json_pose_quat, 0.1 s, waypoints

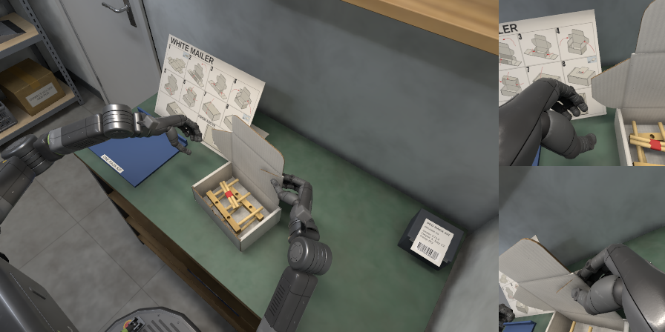R 612 -125 193, 13 96 -26, 99 -14 0, 0, tips 16 39 123, 21 54 126, 3 54 124, -12 55 121, -28 52 109. L 575 155 162, 19 -49 -85, -98 -18 -11, 36, tips 15 -21 124, 21 -72 125, 4 -72 126, -12 -72 122, -28 -74 109. Base. Camera 222 -351 862, 46 38 -81, 64 -77 0
{"right": {"position": [0.612, -0.125, 0.193], "rotation": [0.400, -0.597, -0.521, -0.461], "gripper": 0.000, "thumb": [0.016, 0.039, 0.123], "index": [0.021, 0.054, 0.126], "middle": [0.003, 0.054, 0.124], "ring": [-0.012, 0.055, 0.121], "little": [-0.028, 0.052, 0.109]}, "left": {"position": [0.575, 0.155, 0.162], "rotation": [0.131, 0.731, -0.626, 0.238], "gripper": 0.036, "thumb": [0.015, -0.021, 0.124], "index": [0.021, -0.072, 0.125], "middle": [0.004, -0.072, 0.126], "ring": [-0.012, -0.072, 0.122], "little": [-0.028, -0.074, 0.109]}, "base": [0.000, 0.000, 0.000]}

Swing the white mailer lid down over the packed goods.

{"right": {"position": [0.612, -0.125, 0.190], "rotation": [0.403, -0.599, -0.522, -0.454], "thumb": [0.018, 0.070, 0.108], "index": [0.019, 0.036, 0.117], "middle": [0.005, 0.043, 0.118], "ring": [-0.012, 0.053, 0.120], "little": [-0.027, 0.053, 0.108]}, "left": {"position": [0.615, 0.176, 0.166], "rotation": [0.176, 0.766, -0.531, 0.316], "little": [-0.028, -0.075, 0.109]}}
